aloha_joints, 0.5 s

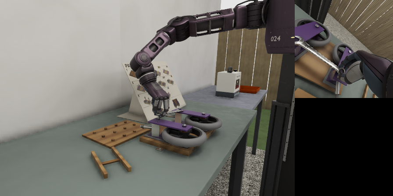R joints 82 37 -118 65 137 -61 -105, 494 -183 97, 2 -7 -100, -38 92 -7, 12, tips 12 26 104, 21 50 105, 5 50 104, -9 36 47, -18 35 42. Torso joints 777. Base. Camera 836 448 307, -41 -89 -21, -91 42 1
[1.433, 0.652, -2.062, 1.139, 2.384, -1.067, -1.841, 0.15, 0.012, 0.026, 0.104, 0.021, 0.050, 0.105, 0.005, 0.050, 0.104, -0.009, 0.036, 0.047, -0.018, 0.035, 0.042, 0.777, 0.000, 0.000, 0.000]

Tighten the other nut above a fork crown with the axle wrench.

[1.436, 0.658, -2.063, 1.156, 2.382, -1.051, -1.817, 0.01, 0.014, 0.038, 0.101, 0.019, 0.043, 0.102, 0.005, 0.045, 0.102, -0.009, 0.036, 0.047, -0.018, 0.035, 0.042, 0.777, 0.000, 0.000, 0.000]
